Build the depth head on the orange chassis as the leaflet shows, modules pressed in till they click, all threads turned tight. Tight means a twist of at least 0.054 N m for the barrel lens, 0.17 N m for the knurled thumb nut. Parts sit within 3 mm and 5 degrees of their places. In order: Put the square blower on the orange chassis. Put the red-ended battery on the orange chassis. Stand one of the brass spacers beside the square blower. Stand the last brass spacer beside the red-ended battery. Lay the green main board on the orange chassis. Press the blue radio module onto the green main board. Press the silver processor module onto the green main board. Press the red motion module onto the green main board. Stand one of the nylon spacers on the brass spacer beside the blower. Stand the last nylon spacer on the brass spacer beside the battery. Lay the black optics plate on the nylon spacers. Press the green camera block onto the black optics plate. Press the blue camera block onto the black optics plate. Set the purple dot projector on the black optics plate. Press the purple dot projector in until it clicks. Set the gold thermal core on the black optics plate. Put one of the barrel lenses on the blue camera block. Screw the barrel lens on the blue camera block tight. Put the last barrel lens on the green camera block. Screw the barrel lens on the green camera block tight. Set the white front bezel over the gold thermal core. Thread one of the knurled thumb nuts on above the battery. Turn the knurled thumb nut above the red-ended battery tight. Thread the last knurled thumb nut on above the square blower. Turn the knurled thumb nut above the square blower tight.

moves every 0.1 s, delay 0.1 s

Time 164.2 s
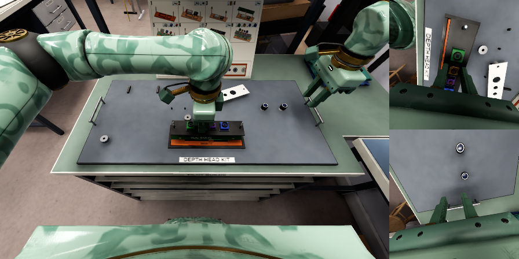C558 R590590329500600500500500600033e628527267 L507594308502600499502501600029e433540306 E500558

R490516513501480499500 L478477506
R487520516501476499500 L460484511e462495494
R487520515500477499500 L449491514
R489518513500480500500 L445496515
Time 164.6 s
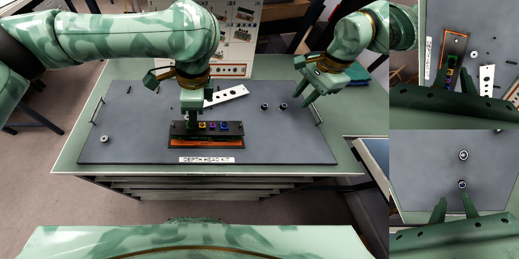C558 R587595333500600500477500597036e623528274 L501586311502600500502500600029e424534305 E500558

R493513509501485500500 L445498515
R496509505501490500500 L445500515
R498504502501495500500 L444503515
L443506515
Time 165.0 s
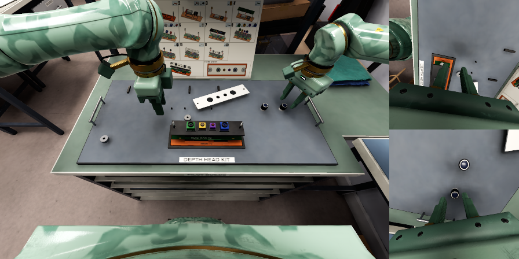C558 R583603338501600500451501587036e620530279 L475584318502600500502500600029e404535297 E500558

L444507515500500502500e466511476
L447508514
R500500500 L453508513
L459506511
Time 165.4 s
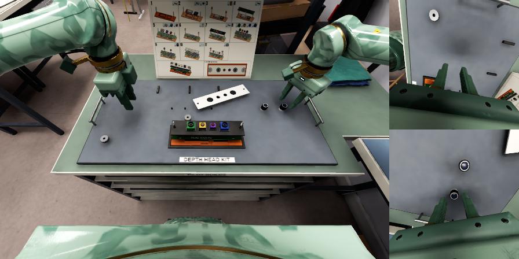C558 R583603339501600500450500586036e620530279 L451588325501600500502500600029e389540287 E500558

L470504508
L480503505
L490502502
hold
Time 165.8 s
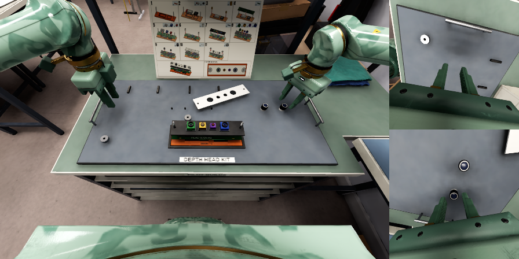C558 R583603339501600500450500586036e620531279 L438590329501600500503500600029e383541281 E500558

hold
hold
hold
R500506499
R500513499
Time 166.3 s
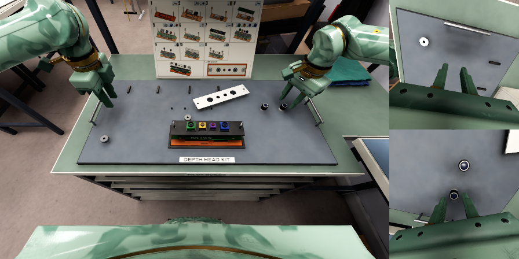C558 R583603339501600500450500586036e620531279 L436590330500600500502500600029e382542280 E500558

R500514499
R500511500
R500506500
hold
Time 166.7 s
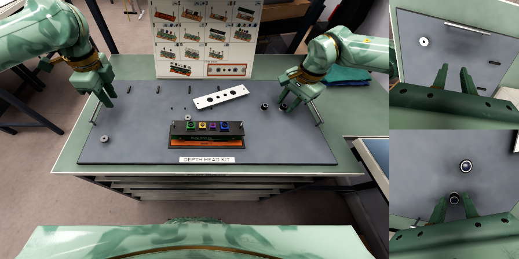C558 R583609338501600500450500586036e619533279 L436590329500600500502500600029e382542280 E500558

hold
R500500499500500500464
hold
hold
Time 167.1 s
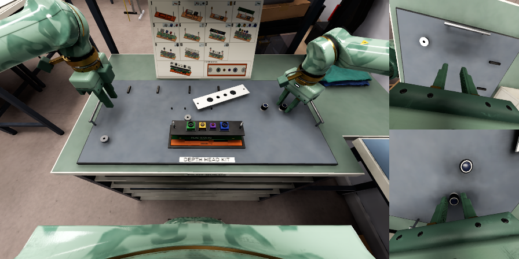C558 R583609339501600500450500586020e619533280 L436590330500600500502500600029e382542280 E500558

hold
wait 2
R497485498500498500500
R492472496500494500500
R479469489500485500500
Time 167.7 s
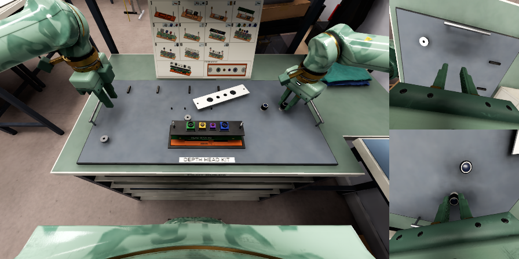C558 R582605338501600500448500585020e619532279 L436590329500600500502500600029e382542280 E500558

R467473483499476500500e495481503
R461475480499471500500
R459476479500469500500
R458477478500468500500
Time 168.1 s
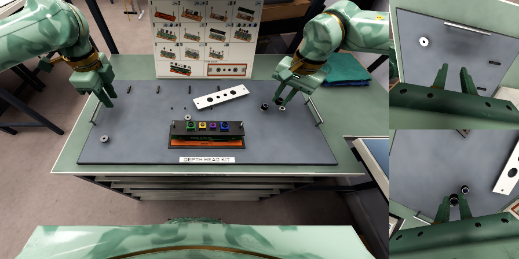C558 R568594331501600500421501561020e618525280 L436590329500600500502500600029e382541280 E500558

R458478479499468500500
R457483479499468500500
R456489478499467500500
R456494478500467500500
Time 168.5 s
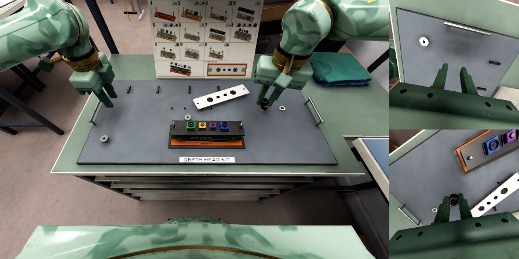C558 R550586322501600500401501517020e612518285 L436590329500600500502500600029e382541280 E500558

R456497478500467501500
R458499479500469501500
R462500481500472501500
R469501484499477501500
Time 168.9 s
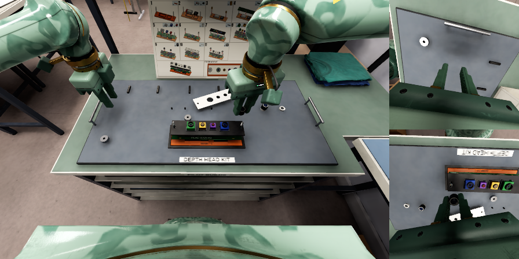C558 R531584313501600501405501469020e600515292 L436590329500600500502500600029e382541280 E500558

R478503488499483500500
R488505494500491500500
R496507498
R500505499
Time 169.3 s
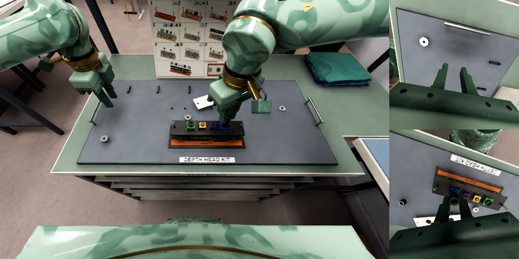C558 R523586309501600500414501450020e592515297 L436590329500600500502500600029e382541280 E500558

hold
hold
R500503500
R500506500
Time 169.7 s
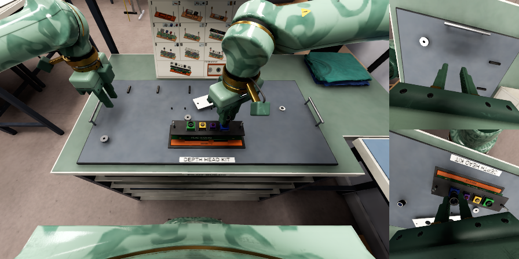C558 R523587309501600500413500450020e592516297 L436590329500600500502500600029e382542280 E500558

R500506500
R500505500
R500505500
R500505500
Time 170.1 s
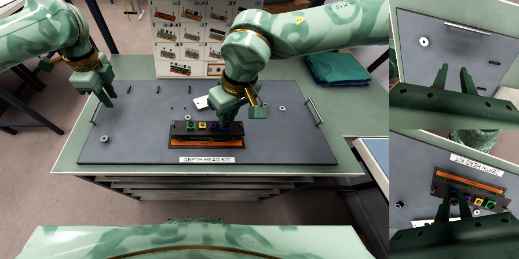C558 R523590309501600500413500450020e592517297 L436590329500600500502500600029e382541280 E500558

hold
hold
hold
R500500500
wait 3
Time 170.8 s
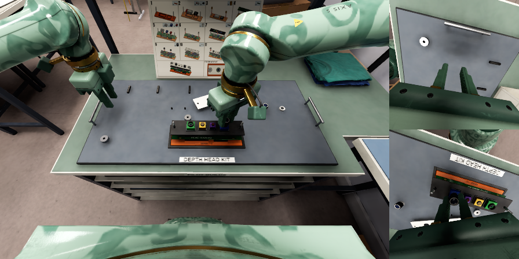C558 R523591309501600500413500450020e592518298 L436590329500600500502500600029e382542281 E500558

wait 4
R500500500500500500509
hold
R500500499500502500500
R500501499500512500500
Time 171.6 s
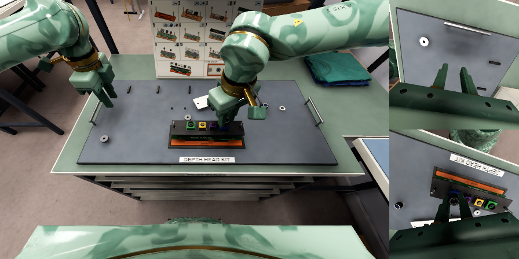C558 R523591309501600500413500450021e592518298 L436590329500600500502500600029e382541281 E500558

R500502500500524500500
R500502500500537500500
R500502499500548500507
R500502499500552500500
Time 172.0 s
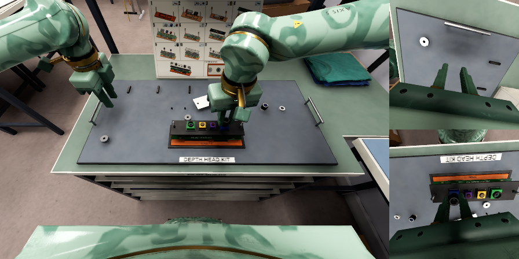C558 R523591309501600500400501490021e592519298 L436590330500600500502500600029e382542281 E500558

R500502499500553500500
R500502499500553500500
R500502499500553500500
R500502499499554500500
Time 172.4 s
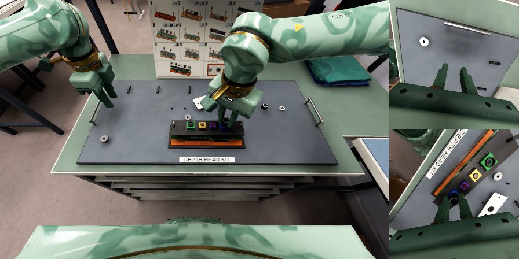C558 R523591309500600500423500564021e593523298 L436590329500600500502500600029e382542281 E500558

R500502499499553500500
R500502499500552500500
R500502499500553500500e501517501
R500502499500553500500
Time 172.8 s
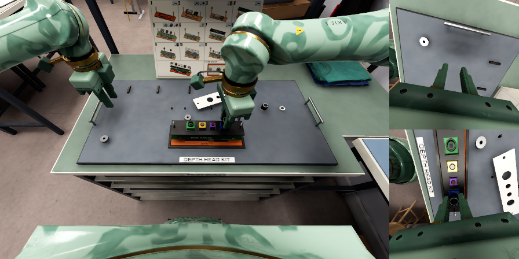C558 R523591309500600500492500600021e594527298 L436590329500600500502500600029e382542281 E500558

R500502499499552499500
R500502499499552499500
R500502499500553499500
R500502499500553500500
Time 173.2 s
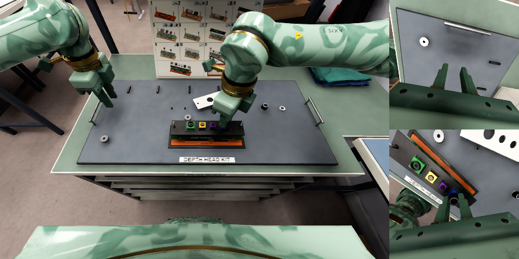C558 R523591309500600499557500582021e594533299 L436590329500600500502500600029e382541281 E500558

R500502499500553500500
R500502499500553499500
R500502499499554499500
R500502499499553500500
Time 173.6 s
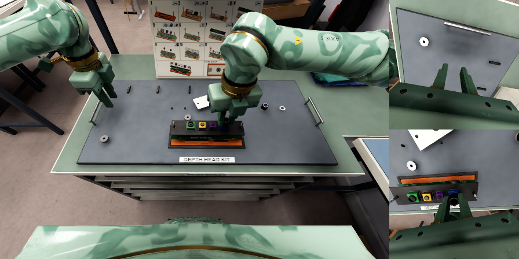C558 R523591309500600500599500517021e594539299 L436590329500600500502500600029e382541281 E500558

R500502499500552500500e498519499
R500502499500552499500
R500502499499553499500
R500501500499554500500
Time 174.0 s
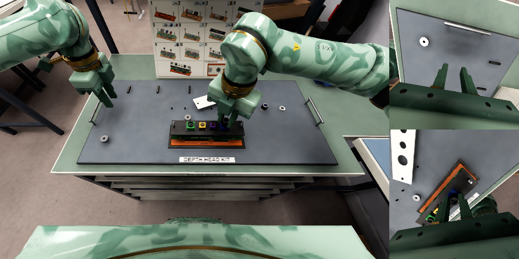C558 R522591309500600500575500434021e593545298 L436590329500600500502500600029e382541280 E500558

R500501499500553500500
R500501499500553499500e498508499
R500501499499553499500e499502500
R500501500499554500500
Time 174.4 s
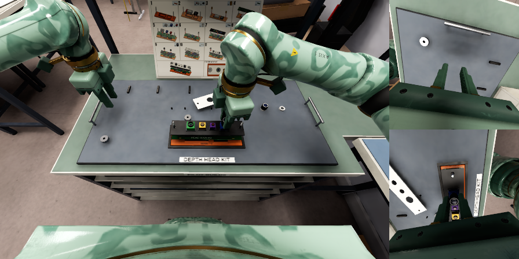C558 R522591309500600500506500400021e592551298 L436590330500600500502500600029e382542281 E500558

R500501499500551500500
R500501499500541499500
R500501499499529499500
R500501499499515500500
